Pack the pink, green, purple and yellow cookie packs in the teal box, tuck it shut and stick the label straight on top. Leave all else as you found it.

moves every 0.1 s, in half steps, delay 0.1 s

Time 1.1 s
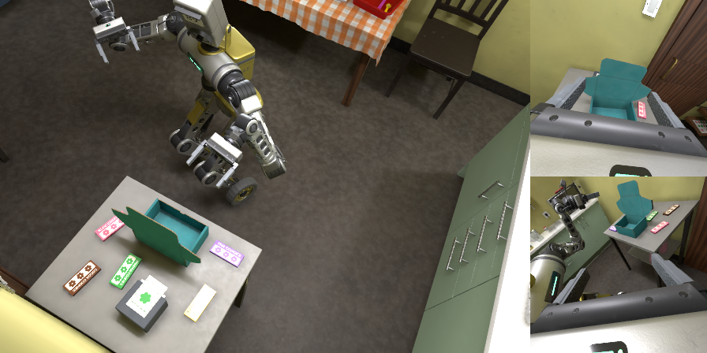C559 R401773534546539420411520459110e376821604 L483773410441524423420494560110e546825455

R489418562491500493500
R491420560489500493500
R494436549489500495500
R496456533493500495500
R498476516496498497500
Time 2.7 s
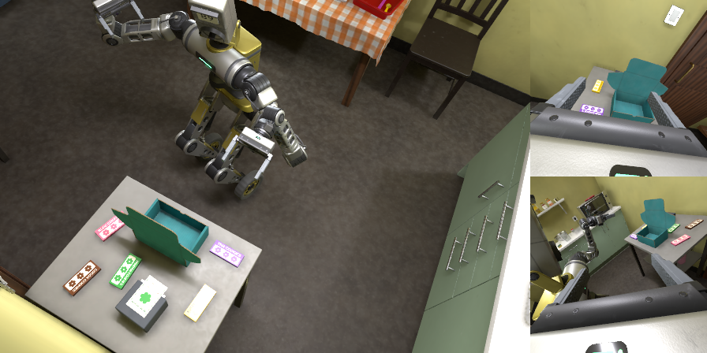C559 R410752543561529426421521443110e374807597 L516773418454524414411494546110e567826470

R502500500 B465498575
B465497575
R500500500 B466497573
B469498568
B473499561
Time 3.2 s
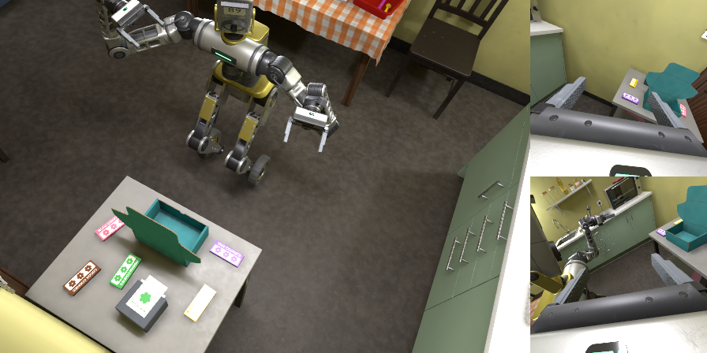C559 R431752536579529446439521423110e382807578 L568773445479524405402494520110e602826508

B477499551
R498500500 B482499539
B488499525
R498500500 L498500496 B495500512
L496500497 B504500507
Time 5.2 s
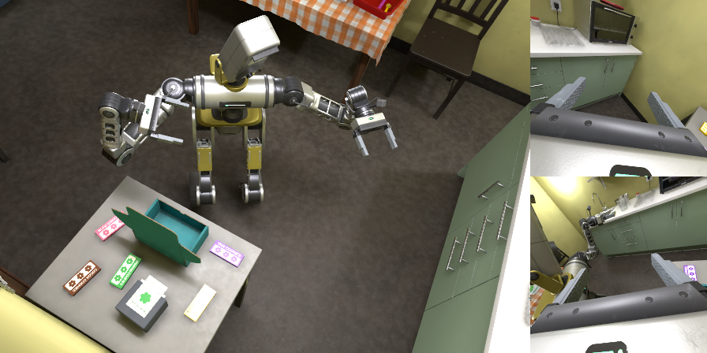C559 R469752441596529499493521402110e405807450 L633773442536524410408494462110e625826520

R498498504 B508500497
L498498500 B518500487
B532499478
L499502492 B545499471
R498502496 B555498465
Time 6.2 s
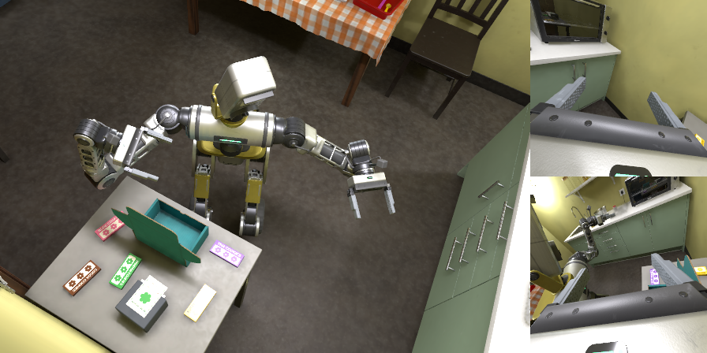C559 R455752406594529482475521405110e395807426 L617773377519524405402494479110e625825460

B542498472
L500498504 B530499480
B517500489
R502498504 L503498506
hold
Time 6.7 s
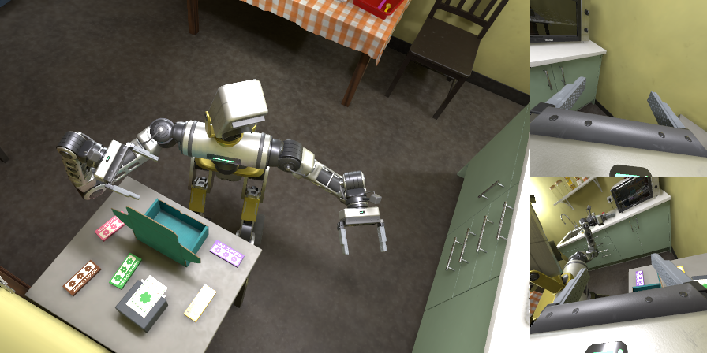C559 R447752393592529475468521408110e388807416 L606773351512524404401494486110e620825428

hold
hold
hold
hold
R501504492497498504466
R500510480493496511500
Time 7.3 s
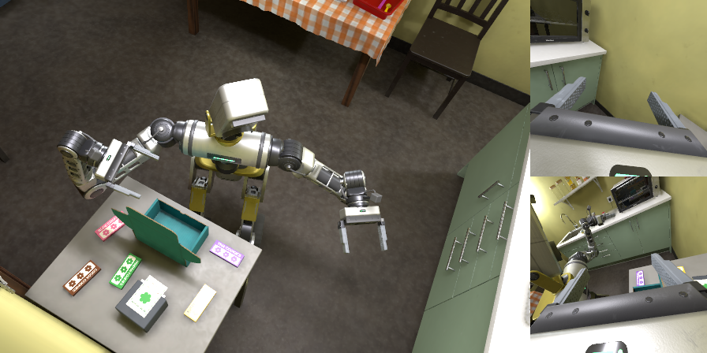C559 R448752393592529475468521407110e389807416 L606773352512524404401494486110e620825429

R499518462490492517500
R499526446487488524500e499478494
R500532437483486528500e490470503
R498536434482486530500e490466503
R498542432482484530500e494464499
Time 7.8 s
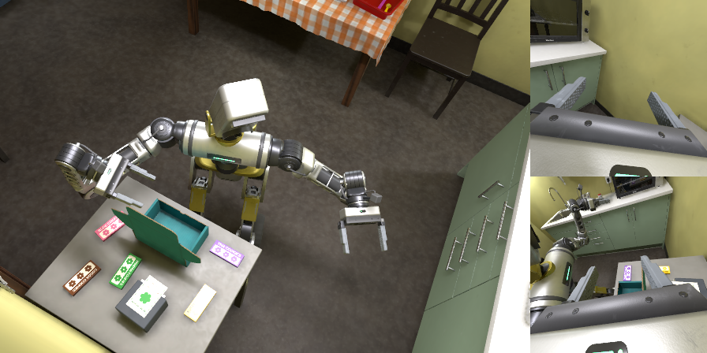C559 R448757382588542479474506404076e389803414 L606773352512524404401494486110e620825429

R499546430481482528500e498466496
R497550430481482528500e501470494
R496554434481480528500e508476487
R494562438481480526500e507486491
R493566444481478526500e509494491
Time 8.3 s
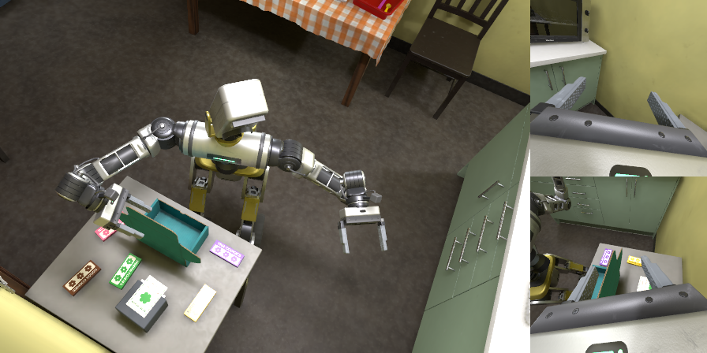C559 R447770364577562485492485401076e389794412 L606773352512524404401494486110e620825428

R488570455481478526500e503494496
R483574464483476526500e500498500
R477572477485476524500
R474574487487474524500e495508507
R471576495489472526500e490506513
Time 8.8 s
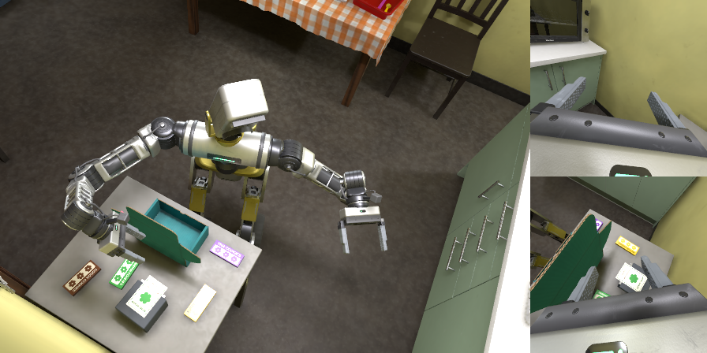C559 R443789353564576489519471406076e390794411 L606773352512524404401494486110e620825429

R468574504491472525500e489502511
R465570508495470525500e488500516
R465570510497470525500e490498513
R463570511497470523500e491504511
R465570510499468522500e493500509
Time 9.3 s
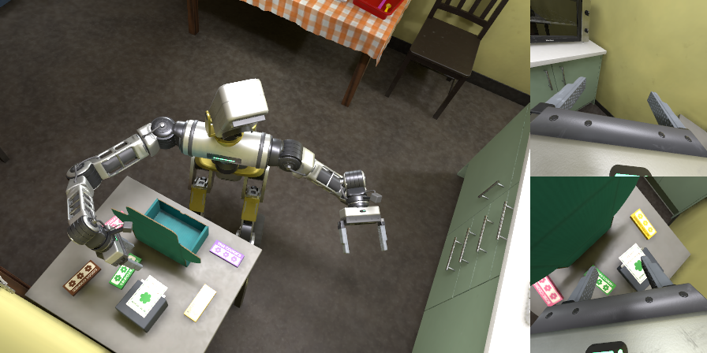C559 R435809354547588498549472418076e387794414 L606773352512524404401494486110e620825429

R463568509501468522500e497500504
R465566506503468522500e500500500
R466566506505468522500e502496498
R466564504504468520500e503498496
R468562502504470520500
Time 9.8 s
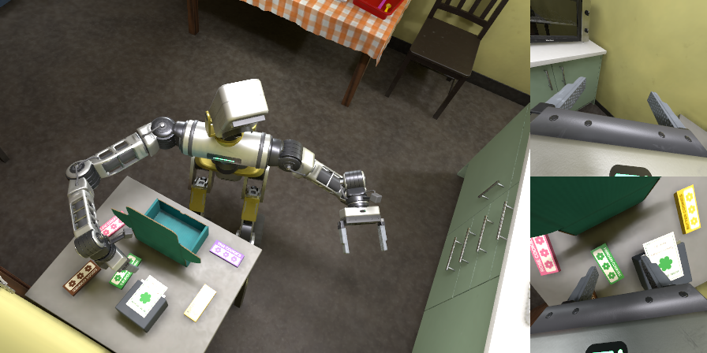C559 R425827356527596511576486436076e387794415 L606773352512524404401494486110e620825428

R472560499504472518500
R480544498504478514500
R486528500503486510500
R494512501
R498504500500498502500
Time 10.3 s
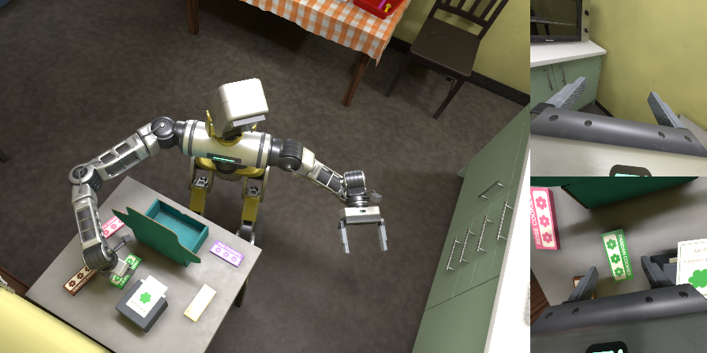C559 R419840356510598518589499455076e389796413 L606773352512524404401494486110e620825429

hold
hold
R502510500
R502522502500498498500
R504538503
R502546504500498500500
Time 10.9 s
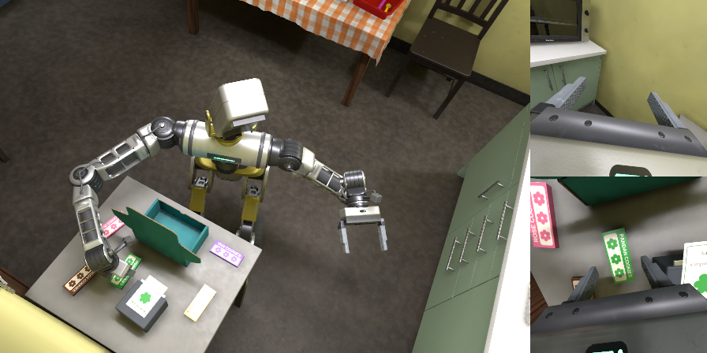C559 R419843356509598519590500456076e389797413 L606773352512524404401494486110e620825429

R502548504
R502544504
R500532502
R500520502
R500510500
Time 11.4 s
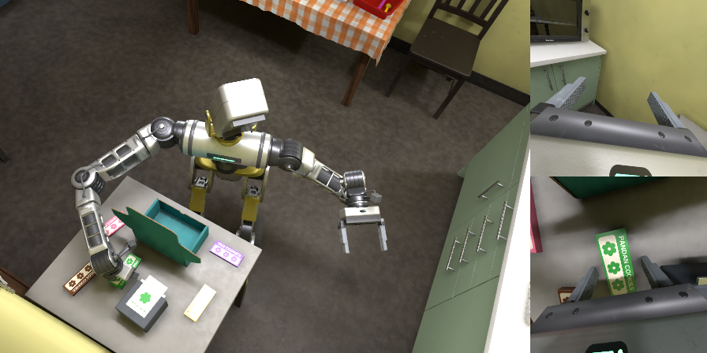C559 R419854357509598519590500457076e389802414 L606773352512524404401494486110e620825429

hold
hold
R500500500500500500471
hold
hold
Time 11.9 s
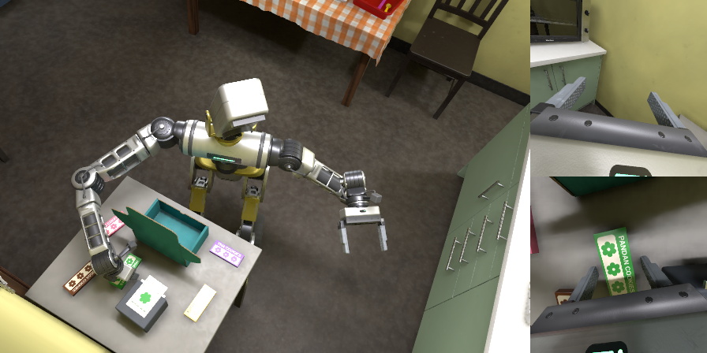C559 R419856357509598519590500457061e389802414 L606773352512524404401494486110e620825429

hold
hold
hold
R500484500 L487510495502502500466
R500466502500502498500 L472520489504506500500
R497440504496512497500 L451538480506512499500
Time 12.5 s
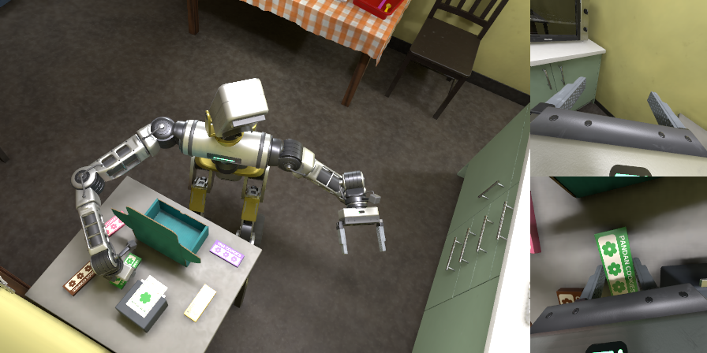C559 R419853357509598519590500457049e389802414 L605774351511525404401494487095e619825429

R493420509493524493500 L430552472508516497500
R491408511493532491500 L418560470510520497500
R490406513493534489500 L412564470512522499500
R486406518491534489500 L410566473514522498500
R480408521490534487500 L408564475514522496500
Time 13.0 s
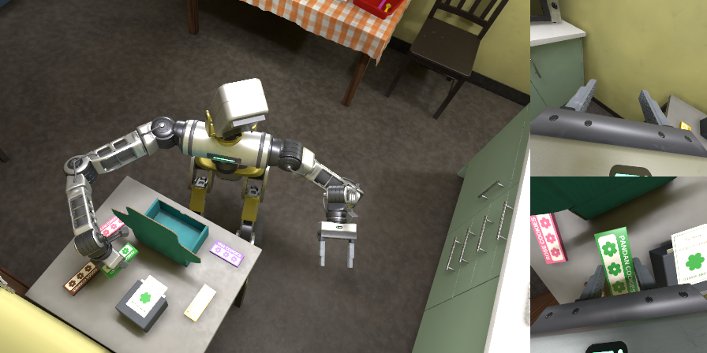C559 R417831360520598509577490436049e383795420 L585789344496533406400496503076e619827429

R477410523492536487500 L409562477514522496500
R475412527493536489500 L407562479514522496500
R472416534493534489500 L407560483516522496500
R469420542493534489500 L406558485516522496500
R464430555495536491500 L404556488516522496500
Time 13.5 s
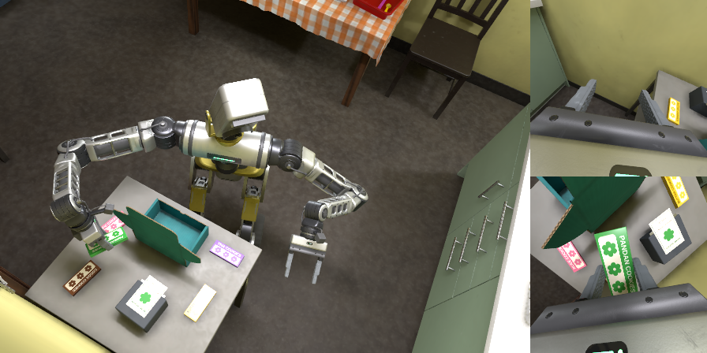C559 R410808368531595492550477417049e377789432 L560806339480546414403499522076e620821423

R464442567495536491500 L402554488516522496500
R474464584497534492500 L400552488515522494500
R490486598502534496500 L398550490515520492500
R514506601508532501500 L398548490515520492500
R538518594510530503500 L400546490515520492500
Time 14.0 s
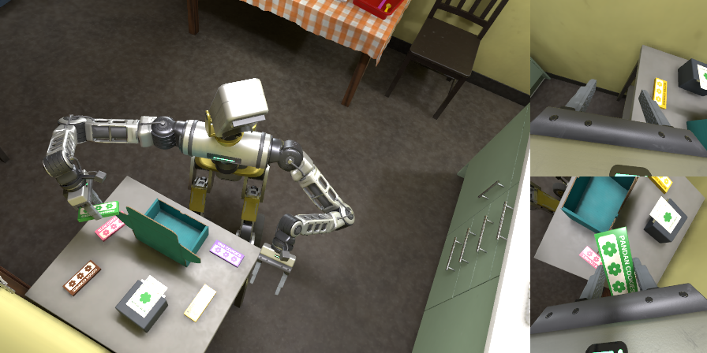C559 R405797389531593479519473406049e372787455 L533820335467559426409499540076e607827405

R562530577514530502500 L400546490515518492500
R578538561516532502500 L400544490515516492500
R589544537516534502500 L398544490515516490500
R595548519514534502500 L400542492515516490500
R597552498514532500500 L405540494515516490500
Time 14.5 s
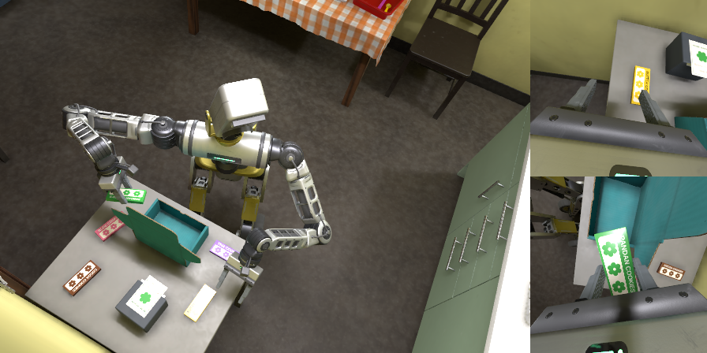C559 R423806406522596483490485402049e372787467 L506832333462572441416500554076e586831390

R595554482514530498500e507500396 L411538495513514492500
R591556469512530499500e514502385 L431528496509512493500
R586556463510528499500e528502382 L458518499
R581556458510526499500 L482508500502504500500
R573552455508524497500
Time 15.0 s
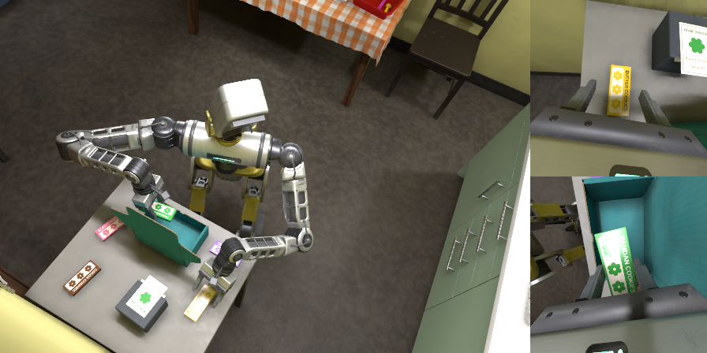C559 R447821399518598489464496407049e374788440 L488840332462579452422500563076e568831383

R554540463506518497500 L500500500500500500500
R533526476504512500500
R517514488 L500500500
hold
hold
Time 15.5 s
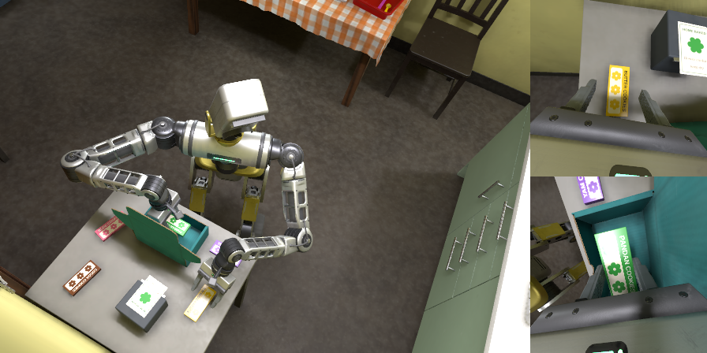C559 R457829393518598491453500412049e382791422 L488840332461579452422500563076e568831383

hold
R498518498498500498500 L500510498
R498540496 L497522494
R495566495 L493538493
R497580492 L491544491
R497584494 L493546489500498500500
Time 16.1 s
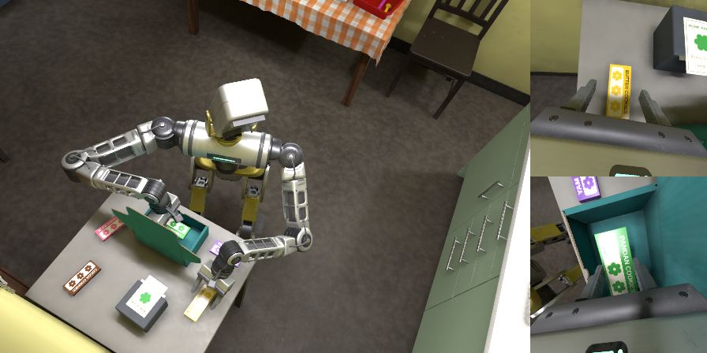C559 R457837392519598490453500412049e381795424 L487845331461579452422500563076e568832384

R497574494 L493542491
R498554496 L495530495
R498534498 L496518497
R498516500 L498510498
R498506500 L498506500
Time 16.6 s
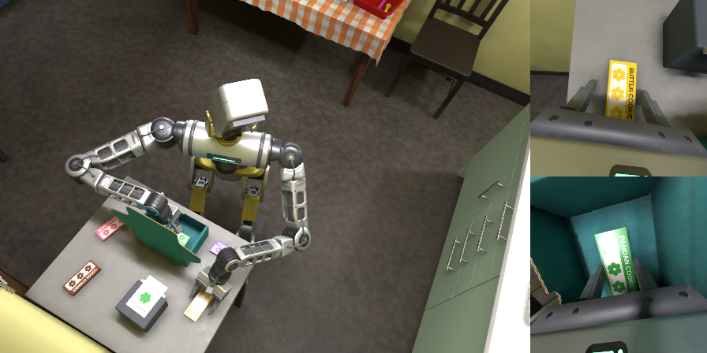C559 R456854391519598490453500412049e381803426 L486854329462579452422500562076e567835386

R500502500 L500502500
hold
R502500500500502500516 L500498500500500500471
hold
R500500500500500500500
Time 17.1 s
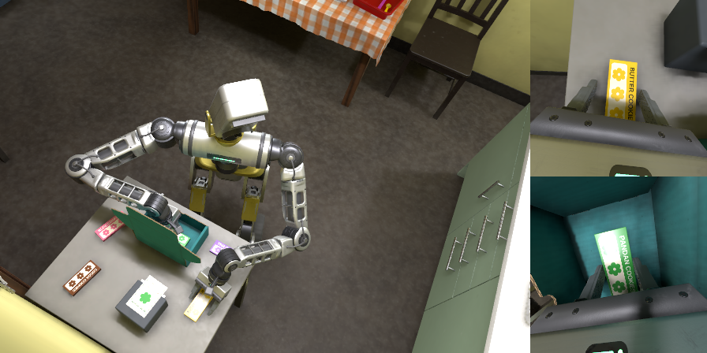C559 R456855390518598490452500412063e381803427 L485855329462579452422500562058e567836386

L500500500
hold
hold
R500484500 L500484500
R500466500 L502466502500502500500
R500438502496502500500e499466494 L513440508500512500500
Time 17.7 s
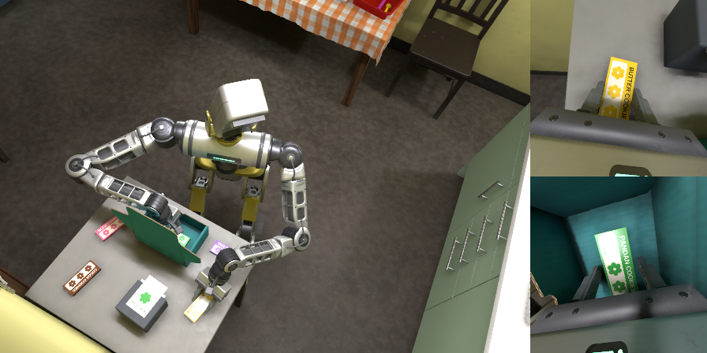C559 R456854390519598490452500412065e381803427 L486854329462579452422500562048e567835386

R502416504492504501500 L526422519500524498500
R503402508490506499500 L540414533500532496500
R501398510490508497500 L548420545500536496500
R499396510491510495500 L551434554500538496500
R497396510491512493500 L552448564502538496500e552484510
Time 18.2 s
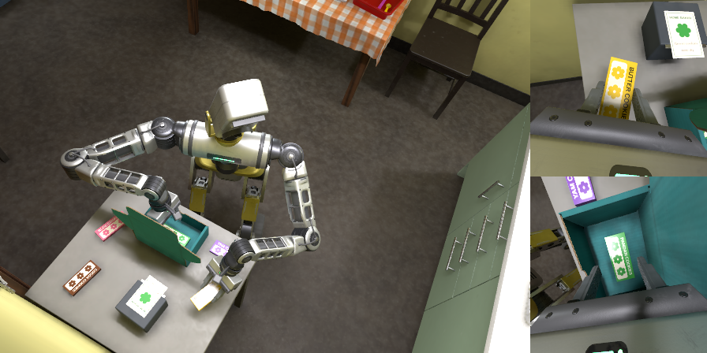C559 R456832392518597482449494414065e380792426 L493834335454579461437502578048e576827383

R493396511493512491500 L547464573502538496500
R489398509495512489500 L540480582502538498500
R485398506495512489500 L523494586502538498500
R480398504494514487500e493466525 L501504587502538498500
R474398499494514487500e491468527 L470506582502538500500
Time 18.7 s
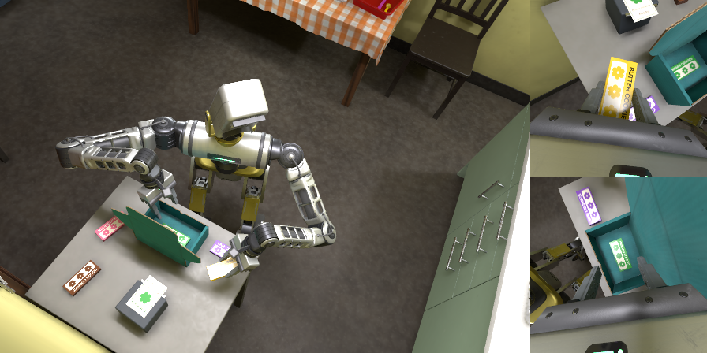C559 R454804394524593473439493421065e378782430 L504826355445581478468503595048e588825387

R467402492493512489500 L447506575502538502500
R459410481491512489500 L428504567502538502500
R450420468491514489500 L415500561502538504500
R439440449492516487500 L406500556502538504500
R435462431494516487500 L402500552502538504500
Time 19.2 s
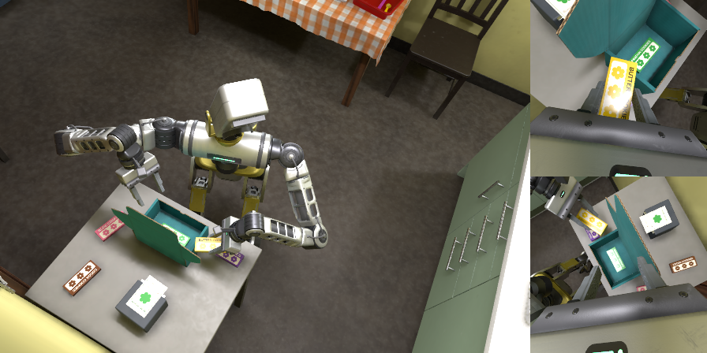C559 R444778391531588463429495430065e377776435 L489827375440580500502502600048e578827384

R434478425495514489500 L402500552502536502500e403500482
R439486429495512491500 L404502552502536502500e402498488
R453490445495510495500 L408504552502534502500e406494493
R469494463498506496500 L415504547502532502500e415490498
R488498483 L436504536500524500500
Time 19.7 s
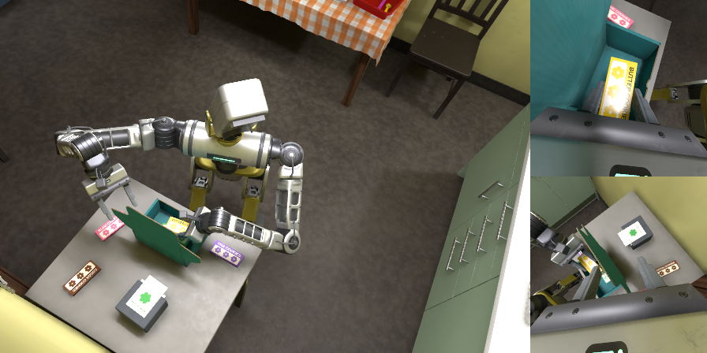C559 R428772374534583455421500439065e376778436 L464827389443579522536500593048e553826379

R497500494498502500500 L460502523500514500500
L481500510500506502500
R500500500 L494500503
hold
hold
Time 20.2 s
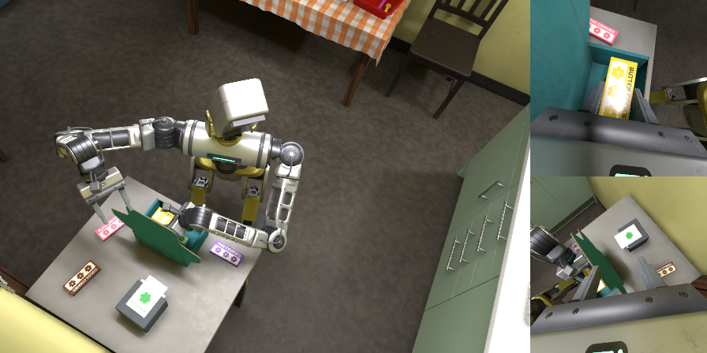C559 R427771372534582454420500440065e377778436 L454828394446579529547500588048e543825380

L500516498
L500536496
L499556494
L497568494
L497572494
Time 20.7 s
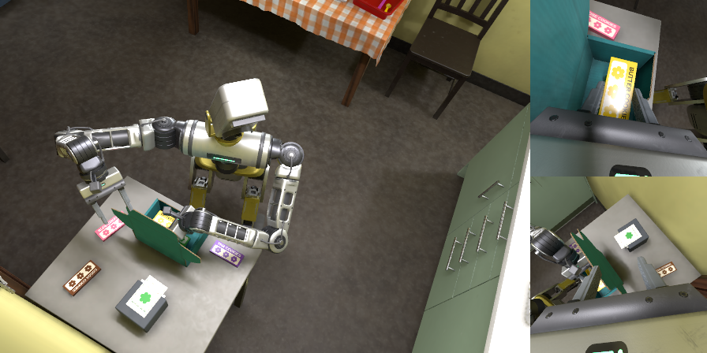C559 R427771372534582454420500440065e376778436 L453835394446579529547500588048e545828381

L497566494
L500548496
L500530498
L500514498
L500506500500500500516
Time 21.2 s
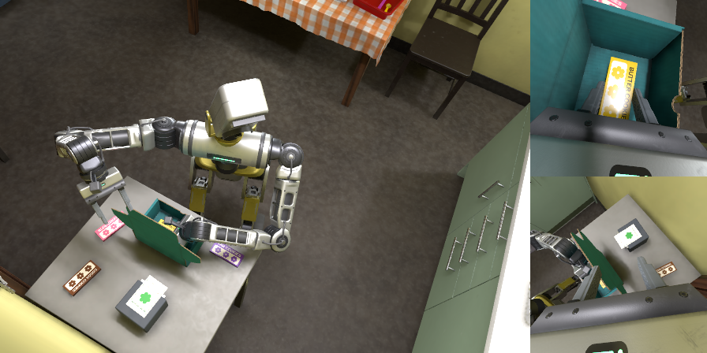C559 R427771372534582454420500440065e376778436 L453850393446579529547500588048e549834385

L500502500
hold
hold
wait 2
L500484500e492498499
L500466500500498500500
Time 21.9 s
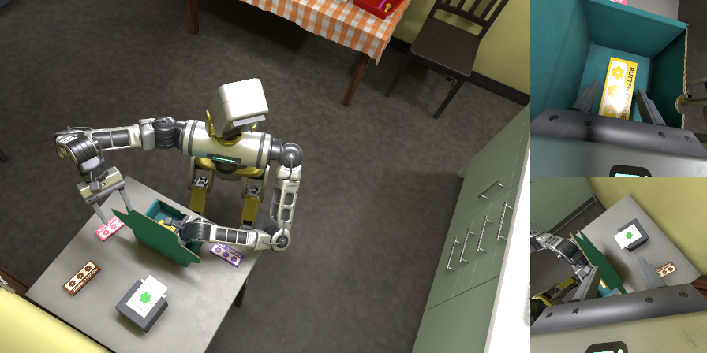C559 R427771372534582454420500440065e376778436 L453850392446579529547500588064e549834385

L504440498500494500500
L516422496498490502500
L543426487498486502500
L572442477500484502500
L589462473500484500500
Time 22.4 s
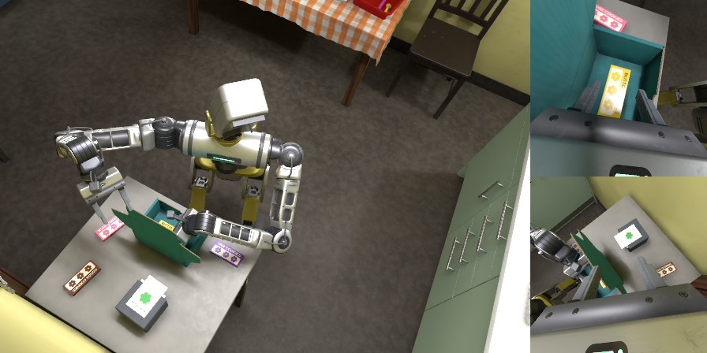C559 R426771372534582454420500440065e376778436 L457835391443578524541501591064e550829381

L598476474502484498500e579500504
L600486474502484496500e582504512
L602492475502486496500e587504520
L602500479502486496500
L603506483502484498500
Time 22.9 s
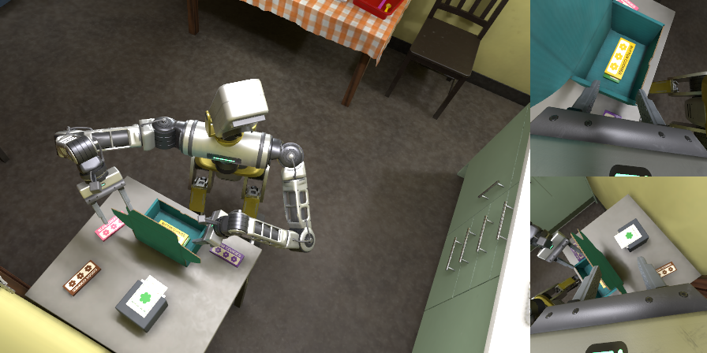C559 R427771372534582454420500440065e376778436 L483828384441579516527501596064e572829383

L605510485500484496500
L603512485500484496500
L599510486502484496500
L593508487502484496500
L571506491500488496500
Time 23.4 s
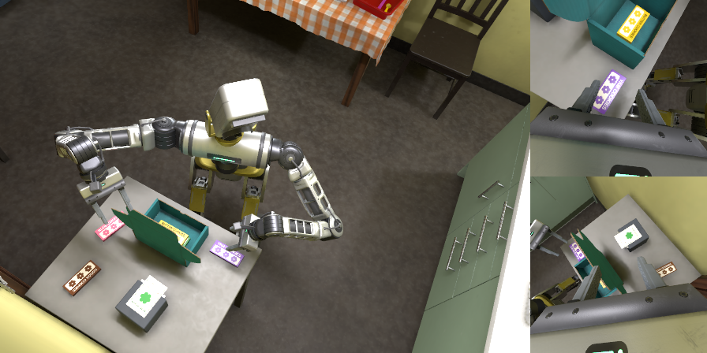C559 R427771372534582454420500440065e376778436 L510830380441581507512500599064e598827396

L546504494500492496500
L520502498
R500500500 L506502499
hold
hold
